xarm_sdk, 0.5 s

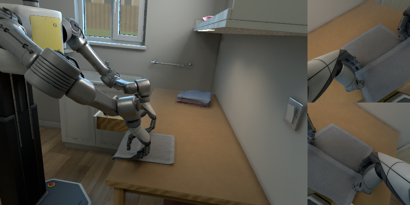R 574 -111 843, -38 12 -92, 93 6 -37, 35, tips 14 25 134, 25 76 135, 6 76 135, -12 76 131. L 564 115 843, -38 -18 -91, -93 6 37, 34, tips 14 -26 134, 25 -76 135, 7 -76 135, -11 -77 132. Base. Camera 735 -912 1363, -11 94 -33, 99 14 8
right.set_servo_cartesian([573.9, -110.8, 843.5, -157.8, -7.6, 90.6])
right.set_gripper_position(284)
right.move_thumb(14.4, 25.1, 134.0)
right.move_index(25.0, 76.0, 135.2)
right.move_middle(6.1, 76.0, 135.2)
right.move_ring(-11.7, 76.3, 131.1)
left.set_servo_cartesian([563.9, 115.2, 842.7, 157.7, -10.7, -89.2])
left.set_gripper_position(282)
left.move_thumb(14.5, -25.6, 134.1)
left.move_index(25.1, -76.4, 135.3)
left.move_middle(6.5, -75.9, 135.4)
left.move_ring(-11.4, -76.6, 131.5)
base.move(0.0, 0.0, 0.0)

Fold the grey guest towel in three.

right.set_servo_cartesian([617.6, -107.3, 856.1, -165.8, -5.7, 91.0])
right.set_gripper_position(283)
right.move_thumb(14.6, 25.2, 134.0)
right.move_index(24.7, 76.7, 135.5)
right.move_middle(6.0, 76.7, 135.3)
left.set_servo_cartesian([607.6, 118.9, 856.6, 165.6, -8.2, -89.5])
left.set_gripper_position(284)
left.move_thumb(14.7, -25.6, 134.7)
left.move_index(25.2, -76.4, 135.3)
left.move_ring(-11.4, -76.5, 131.7)
base.move(0.1, 0.1, 0.0)
